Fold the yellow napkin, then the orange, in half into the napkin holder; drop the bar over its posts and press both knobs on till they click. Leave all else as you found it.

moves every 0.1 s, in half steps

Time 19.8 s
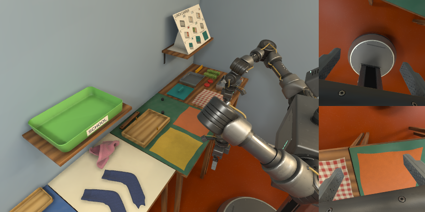C538 R604702511500600500454500411110e654620542 L571717414500600500546500589110e545606376

hold
B504500498
B513500494
B526500489
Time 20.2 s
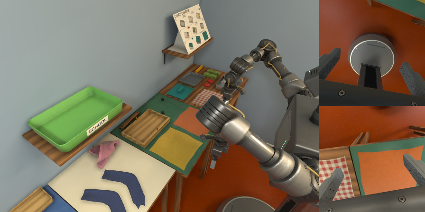C538 R603702512500600500453500412110e653620543 L569716416499600500547500588110e542606378

B539499483
B550499478
B558499476
B562499475
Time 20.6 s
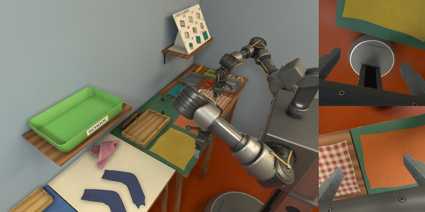C538 R591702528500600500448500415110e645620553 L551717434500600500553500585110e524606394

B564498473
R502500501 B561499474
B557499477
B549499479
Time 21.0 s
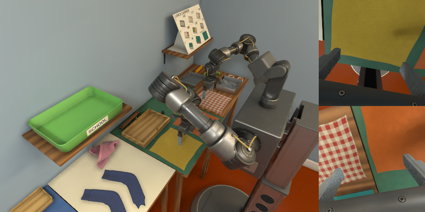C538 R579703546500600500441500419110e634620568 L531717455500600500559500581110e502606418

B538499483
R502496497 B526500489
R503496495 B513500495
hold
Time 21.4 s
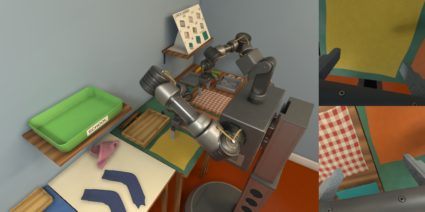C538 R575703553500600500439500421110e630620574 L525717463500600500561500579110e492606430

hold
hold
hold
hold
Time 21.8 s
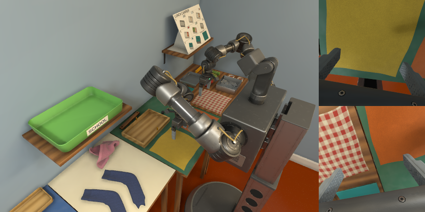C538 R575702552500600500439500421110e630620574 L525717463500600500561500579110e493606430

hold
hold
R492506482500488500495e482490494 L495502493500488500495
R482514464500476500489e464478486 L489508487500476500489
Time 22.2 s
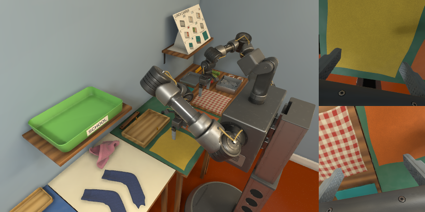C538 R574703550500600500443500418105e629619574 L525717462500600500557500582100e492606430

R471522451500466500500e448468479 L485512482500466500500
R466524443500462500494e440474476 L482512480500462500494
R467522441500460500500 L483512478500460500500
R470524441500460500494 L484512479500460500494
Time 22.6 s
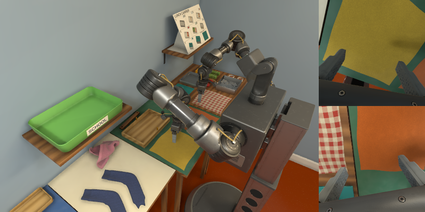C538 R568708539500600500466500406087e617615570 L522720458500600500534500594087e489608427

R469524442500460500500 L484512479500460500500
R469526442499460502494 L482512480500460500494
R467524441499460502500 L482514480500460500500
R469524442500460500493 L484512479500460500493e487506486
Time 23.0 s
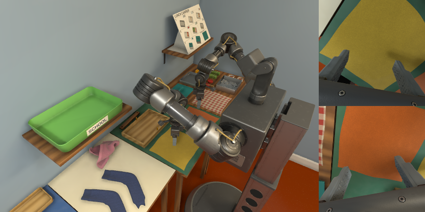C538 R561713528500600500494500400075e604617566 L518722454500600500506500600074e485611423

R469524442500460500500 L484512479500460500500e482512483
R469524442500460500494 L483512478500460500494e473528475
R469524442500460500500 L483514478500460500500e472532472
R467524441500460500494 L483512478500460500494
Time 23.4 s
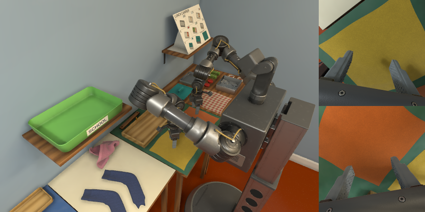C538 R556717518500600500518500402068e590619559 L515724451500600500482500598068e481615418

R467524441500460500500e438512459 L483512481500460500500
R469524442499460502494e442512457 L483510481500460500494
R470524443499460502500e445514456 L483512481500460500500e484518477
R469526442498460499494 L484512479500460500494e476532470
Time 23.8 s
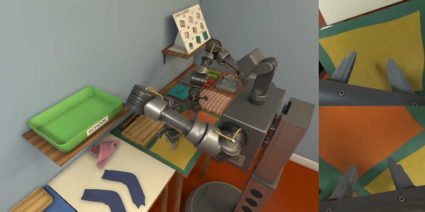C538 R549723504500600500548500412050e577622551 L511727446500600500452500588050e478618414

R467524441500460500500 L483512478499460502500e476532470
R469526442500462500493 L482514480499460502493e482524476
R470530443500462500500 L484520479500460500500e487518479
R469538445500462500496 L486526480500462500496e484526479
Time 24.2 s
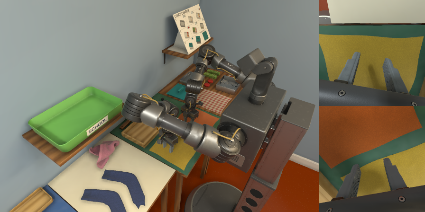C538 R542729493501600500570500429039e567626541 L508731442500600500429500571039e474623408

R473556452499466502500 L485544482500466500500e479556481
R477568459499472502500 L486560485500472500500e477576484
R486572476500482500500 L492566491500482500500
R493560489500492500500 L498558496
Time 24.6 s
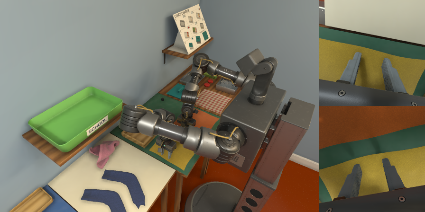C538 R538742486501600500581500442039e559637532 L505742439500600500418500558039e470636405

R499536497 L502534501
L502512501
hold
hold
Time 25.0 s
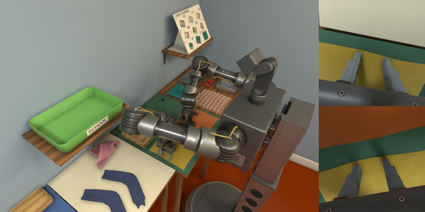C538 R538745486500600500581500442039e558641532 L506745439500600500418500558039e469640406

hold
R500502500500498500500 L500502500
R502508501 L502508501500498500500
R500510500 L500510500
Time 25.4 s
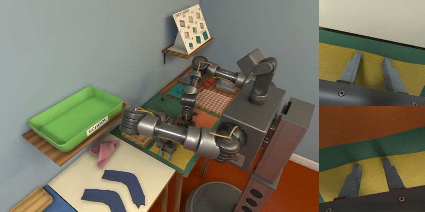C538 R538746486500600500582500443039e557641532 L506746439500600500418500557039e469640406

R499510502 L500508500
hold
R499508502
R499508502500500500490 L500506500500500500490
L500508500
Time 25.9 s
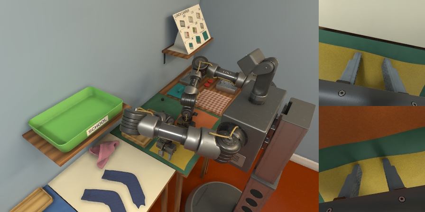C538 R538746486500600500582500443039e557641532 L506746439500600500418500557039e469641406

R499508502500500500490 L500508500500500500490
R500508500500500500490 L499508502500500500490
R499508502500500500490 L497508501500500500490
R499508502500500500490 L497508501500500500490
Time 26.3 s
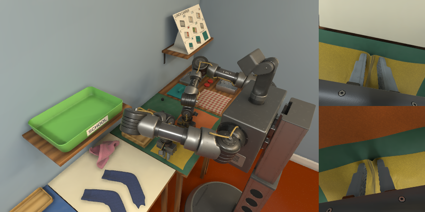C538 R538746485500600500582500443021e557641532 L506746439500600500418500557021e469641406

R499508502500500500490 L497508501501500498490
R499508502500500500492 L500508500500500500494
R499508502500500500494 L500506500500500500494
R499506502
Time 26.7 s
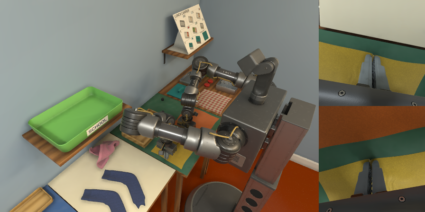C538 R539746485500600500582500443003e557641532 L506746439500600500418500557002e469641406

hold
hold
R492482507 L493482505
R487454511 L485454510
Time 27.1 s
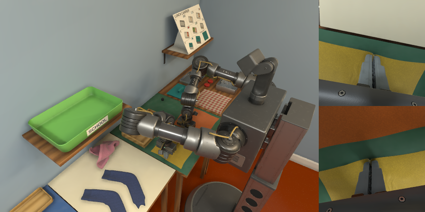C538 R537743486500600500582500443002e558641532 L505743440500600500418500557002e469640406

R480418514500500500495 L480418514500500500495
R480396514 L479396516
R475386520502502504500e529408503 L476386518503500502500e522404466
R469388526504502505500e532410500 L469388526504500505500
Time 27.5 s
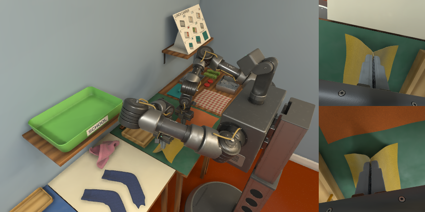C538 R533723490498600501582502442002e562626534 L500723443499600501418498557002e471624400

R454398540509500512500e533418499 L455398538507498511500
R442412552513498517500e530434497 L443412550512498519500
R436434558516498523500e524450495 L440434555515498525500
R442454556516500523500e518466497 L444454553515498525500
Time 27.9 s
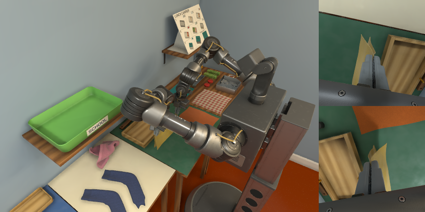C538 R523708498488599508581514444002e568612533 L491708452488599508418486556002e476610397

R456474544514500520500 L458474540512498519500
R468484532510498515500 L467484529510500515500
R458488536512498516500 L461488535512500516500
R439484553516500521500 L443484550516498521500
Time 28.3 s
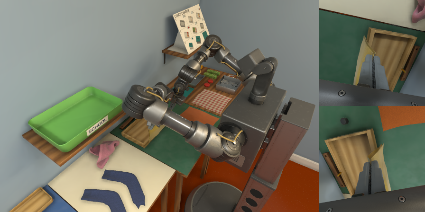C538 R513703507474595517579531447002e570609533 L481703460475595517421469553002e478609398

R421486568516500523500 L422486566516498523500
R407492576515498522500e492514502 L409492572515498522500
R401504574511498518500e482526499 L402504573511500518500
R399512571507500511500e475536492 L400512569507500511500
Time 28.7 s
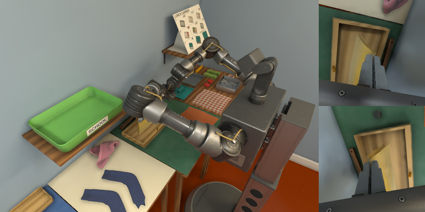C538 R495702522462589525574545450002e568612533 L464702475463589525426455549002e477612403

R399516566505500507500e469546486 L399518566507500508500
R403520564505500507500e465550480 L401522563505500507500
R418534554 L416534553
R438546543 L436544542
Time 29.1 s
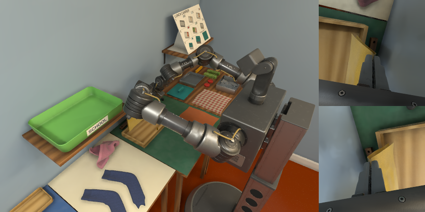C538 R477707534460587527573549451002e561622530 L445707486460587527427452548002e475620411

R465542524500500500500 L465542524
R489534507 L489534507500500500500
R509538492498500496500 L508538493498500496500
R521552484496500495500 L521552484497500494500
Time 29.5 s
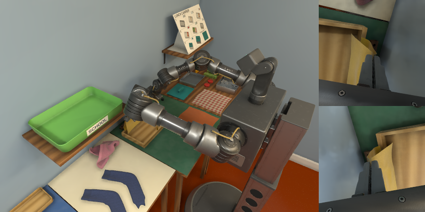C538 R475716535461588526573547451002e558630528 L444716488461588526426453549002e475627414

R533558480495500493500 L532560477495500493500e487538495
R540558475495500493500 L539558472495500493500e485540486
R546552469495500493500 L546552469495500493500e488532488
R550550466493500492500 L550550466495500493500
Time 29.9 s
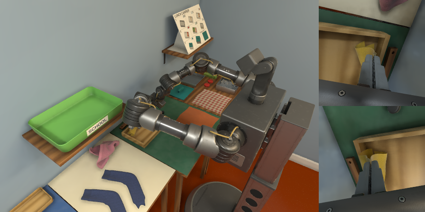C538 R483727530465591523575542449002e558634531 L452727482466591523424458550002e472634412

R551548467493500492500 L551548467493500492500
R550550469494500490500e502516508 L549550468493500492500
R549552468494500490500e500516504 L548552470493500492500
R546550469495500493500 L546550469494500490500
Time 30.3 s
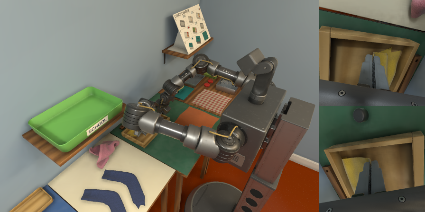C538 R493737523471594519578535448002e559638533 L461737476471594520422465552002e471639412

R541544473495500493500 L542544471495500493500
R535536479497500494510 L535534476497500494510
R520520489498500496509 L521520487498500496509
R507506495
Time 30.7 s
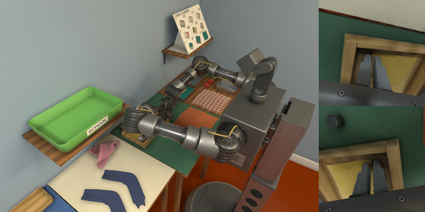C538 R498743520474595518579532447011e559642535 L467743472474595518421469552011e470643411

hold
R501500498500500500511 L501502498500500500511
L501500498
R501500498
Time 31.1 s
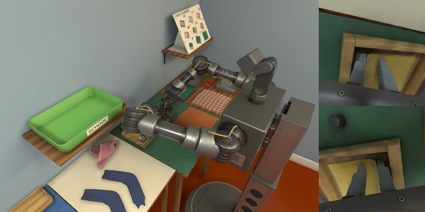C538 R498742520474595518579532447021e559641535 L467742472474595518421468552021e470642411

hold
L504504498498500499500
hold
hold
R508480493498500496500 L508480493498500496500
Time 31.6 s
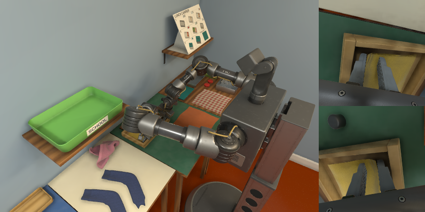C538 R498742520473595518579532447021e559641535 L467742472474595518421468552021e470642411

R517454491495500493503 L517454491495500493500
R532424493494500490500 L534426497494500490500
R554420499491498488504e533430524 L556420503491502488503
R580442517491500488500 L580442517491502488500
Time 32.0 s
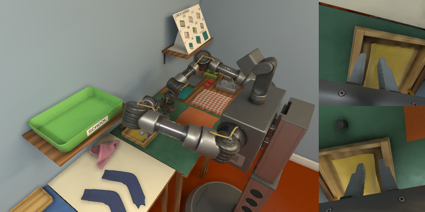C538 R504730518479597514581525446026e563631537 L473730471480597514419475554022e472634411

R600474531493500489500 L599474532492502491505
R610498541493502489500 L608498542492500491500e534490577
R611508544493502492505 L608506544492500491503e540496583
R612510542493502492500 L608508544493502492500e542502582
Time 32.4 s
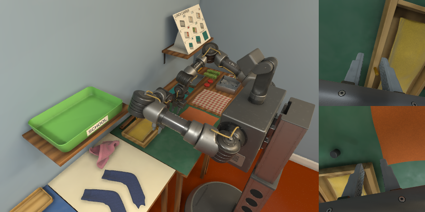C538 R525727525486599509582517445031e576626551 L493728478486599509418484555030e478631425

R613510540494500490500 L610510541494502490500e544510579
R610508541494500490500 L610510541496502491500
R612510542494500490505 L609510543494500490505
R610510541494502490500e584500551 L608508544493500492500
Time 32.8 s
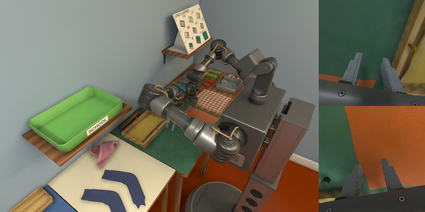C538 R547729534492600505582510444036e592627563 L515730487492600505418491556035e488633440

R611512539494502490500e592510553 L609510543493502492500
R610514538493502492500e595522548 L607512539495502493500
R603520537493500492503e599540548 L602520539496502491503
R586538531495500493500e581554540 L585538533497500494500
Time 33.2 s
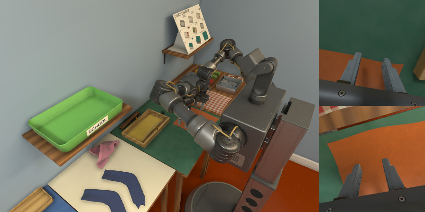C538 R569732542498600501582502443039e611631573 L537732495498600501418498557038e500637455

R565558524497500494500e555562529 L564558526499500495500
R536566514e525564517 L536566514
R515560506e510562510 L513562505499500497500
R503536499e504544505 L502536501
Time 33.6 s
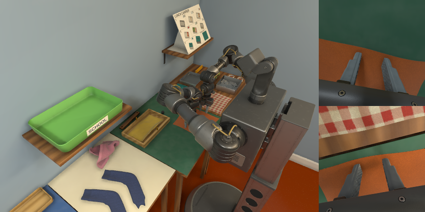C538 R578744545500600499582499443039e618643578 L546744499501600499418501557038e507647461

Re499514502
hold
hold
hold
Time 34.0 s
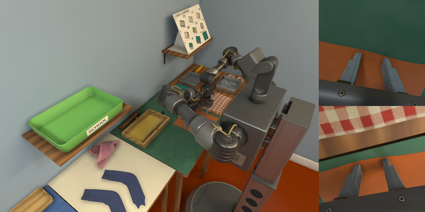C538 R578746545500600500582500443038e618645578 L546746499501600500418501557038e507648461

L498502499
hold
R499502502500502500500 L497502501
R496502502 L495504501501502503500
R496504502
L495504501500500500500
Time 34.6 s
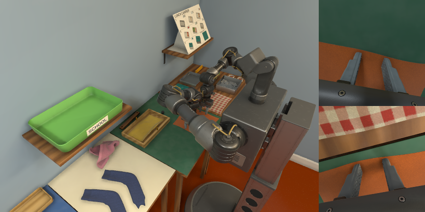C538 R578746545500600500582500442038e618645578 L546746499500600500419500558038e507647461

hold
R498504503500500500490 L495504501500500500490
hold
R498506503500500500490 L496506500500500500490
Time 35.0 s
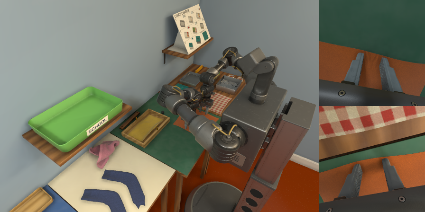C538 R578746545500600500582500442038e618645578 L546746499500600500418500558030e507648461

R499508502500500500490 L498506499500500500490
R499508502500500500490 L498508499500500500490
R500506500500500500490 L498508499499500502490
R499508502498500499490 L497508501500500500491
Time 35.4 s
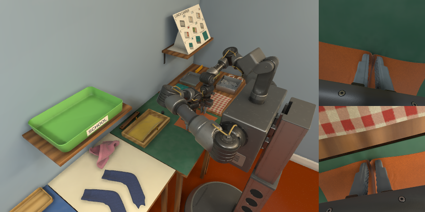C538 R578746545500600500582500442014e618645578 L546746499500600500418500558010e507648461

R499508502498500499493 L497506501500500500495
R499508502500502500495 L497506501500500500495
R500506500
hold
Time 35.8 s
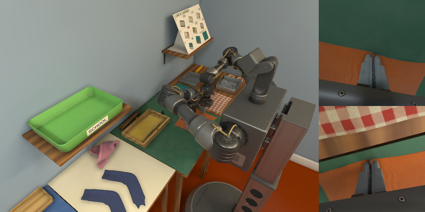C538 R578746545500600500581500442002e618645578 L546746499500600500418500558002e507648461

hold
R495482504 L493482505
R491454508 L486454508
R483418513 L481420512
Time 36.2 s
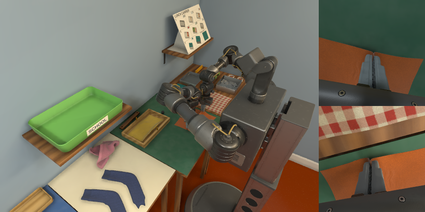C538 R577740546500600500581500442002e619643578 L544740500500600500418500558002e507645461

R480396511500498500500 L480398511
R473386510 L473386510
R466390506502498501500e499426481 L466390506501500503500
R447400495504500505500e480428475 L447400495501500505500e489412459
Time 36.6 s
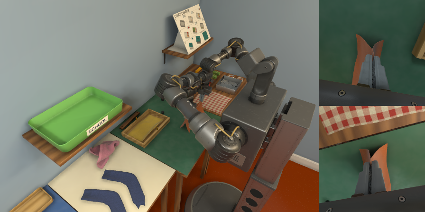C538 R571718548499600500582501443002e621629576 L538718502499600501418498558002e505629456

R430418480507500508500e458438469 L431418479504498509500e483410446
R411438462509500512500e435452465 L412438460509498512500
R403460448510498515500e417466459 L404460446510498515500
R397476442512498516500 L398476441511498518500
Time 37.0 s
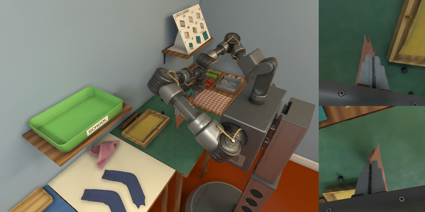C538 R553707540490599507582512444002e610618569 L521707494490599507418488556002e498615444

R397482442512498516500 L398482441511498518500
R397486442512498519500 L399486439511500518500
R398484441512498519500 L399484439511500518500
R398484441512500519500e415486435 L400484437511498518500
